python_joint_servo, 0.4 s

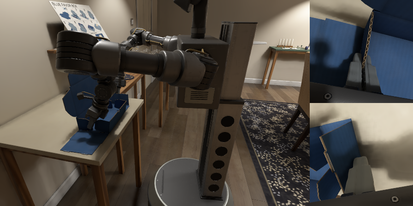R joints 100 34 -111 116 -48 2 -2, 480 -119 796, 5 41 -91, -11 -90 -42, 0. L joints 105 27 -119 125 -64 -28 -2, 519 189 793, 46 -4 -89, -9 -100 -1, 3. Torso joints 590. Base. Camera 173 867 1242, 7 -90 -43, -100 -8 1
right.servo_j([1.751, 0.595, -1.935, 2.027, -0.844, 0.037, -0.034])
right.gripper.move(0.000)
left.servo_j([1.839, 0.480, -2.072, 2.178, -1.119, -0.489, -0.034])
left.gripper.move(0.003)
torso.move(0.590)
base.move(0.000, 0.000, 0.000)

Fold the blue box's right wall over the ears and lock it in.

right.servo_j([1.804, 0.384, -2.014, 1.941, -1.017, 0.068, 0.082])
left.servo_j([1.808, 0.488, -2.078, 2.165, -1.091, -0.510, -0.078])
left.gripper.move(0.001)
